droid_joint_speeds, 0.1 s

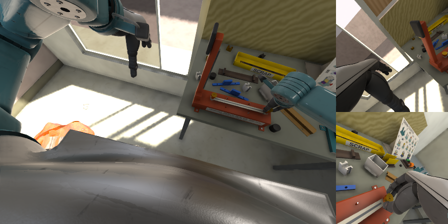R joints 57 55 -69 112 32 -104 115, 459 -351 884, 0 0 -100, 44 -90 0, 21, tips 14 26 125, 24 62 125, 6 62 126. L joints 81 42 -53 142 63 -115 81, 388 158 1107, 0 0 -100, -100 0 0, 96, tips 15 12 123, 21 -106 124, 4 -106 125. Torso joints 327. Base. Camera 121 15 1361, 42 10 -90, 24 -97 0

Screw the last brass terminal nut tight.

[-0.10, 0.72, -0.12, 0.34, -0.15, 1.64, -1.57, 0.72, 0.001, -0.029, 0.000, -0.001, 0.036, -0.001, 0.000, 0.036, -0.001, -0.01, 0.02, 0.00, -0.01, -0.01, 0.02, -0.02, 0.00, 0.000, 0.000, 0.000, 0.000, 0.000, 0.000, 0.000, 0.000, 0.000, 0.000, 0.000, 0.000, 0.00]
